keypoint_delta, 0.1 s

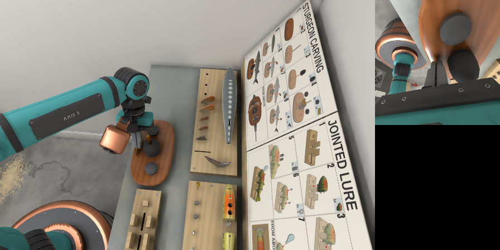R -190 736 349, -5 89 -45, 99 0 -11, 2. Base. Camera 1645, -2 87 50, 100 3 0

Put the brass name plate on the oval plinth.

R500500500485500502515500498 B500500500
